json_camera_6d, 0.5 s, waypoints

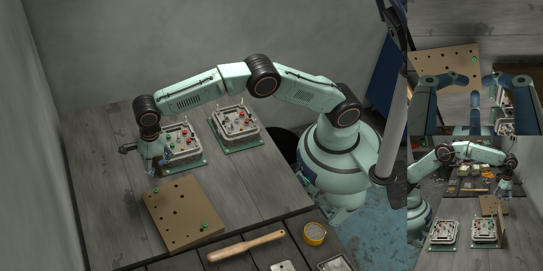R -162 102 1452, 1 69 73, 18 -72 67, 26, tips 0 -21 132, 18 11 132, -18 10 133. Base. Camera 1287, 1 -69 -73
{"arm": {"position": [-0.162, 0.102, 1.452], "rotation": [-0.983, -0.123, 0.133, 0.181, -0.716, 0.674], "gripper": 0.026, "thumb": [0.000, -0.021, 0.132], "index": [0.018, 0.011, 0.132], "middle": [-0.018, 0.010, 0.133]}, "base": [0.000, 0.000, 0.000]}

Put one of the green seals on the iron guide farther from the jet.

{"arm": {"position": [-0.167, 0.199, 1.547], "rotation": [-0.985, -0.123, 0.123, 0.174, -0.714, 0.678], "gripper": 0.026, "thumb": [0.000, -0.020, 0.133], "index": [0.018, 0.010, 0.133], "middle": [-0.019, 0.011, 0.132]}, "base": [0.000, 0.000, 0.000]}
